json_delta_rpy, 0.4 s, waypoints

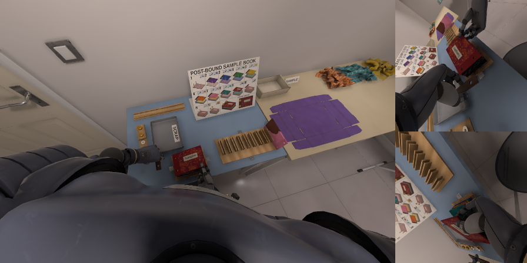R 256 25 94, 83 55 3, 18 -23 -96, 0, tips 15 40 124, 24 53 125, 1 52 124, -10 40 61, -21 37 54. L 230 248 97, 15 8 -99, -48 88 0, 10, tips 15 -30 124, 15 -66 126, 6 -44 68, -10 -42 60, -21 -40 54. Base. Head 13 63. Camera 111 15 736, 44 11 -89, 23 -97 0

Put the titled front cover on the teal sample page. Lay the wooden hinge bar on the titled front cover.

{"right": {"position": {"x": 0.0, "y": -2.0, "z": -3.1}, "rotation": {"roll": -0.2, "pitch": 0.0, "yaw": 0.0}, "grip": 0.01, "thumb": {"thumb_x": 4.2, "thumb_y": 32.3, "thumb_z": -16.4}, "index": {"index_x": -3.9, "index_y": -15.2, "index_z": -7.3}, "middle": {"middle_x": 3.6, "middle_y": -13.2, "middle_z": -7.8}, "ring": {"ring_x": -0.1, "ring_y": 0.2, "ring_z": 0.1}, "little": {"little_x": 0.3, "little_y": 0.0, "little_z": -0.1}}, "left": {"position": {"x": -0.1, "y": 0.1, "z": 0.0}, "grip": 0.00, "thumb": {"thumb_x": -0.2, "thumb_y": -4.6, "thumb_z": -1.0}, "index": {"index_x": -0.2, "index_y": 4.3, "index_z": -0.9}, "middle": {"middle_x": -0.1, "middle_y": -0.2, "middle_z": -0.5}, "ring": {"ring_x": -0.1, "ring_y": 0.0, "ring_z": 0.0}, "little": {"little_x": 0.5, "little_y": 0.0, "little_z": 0.1}}}
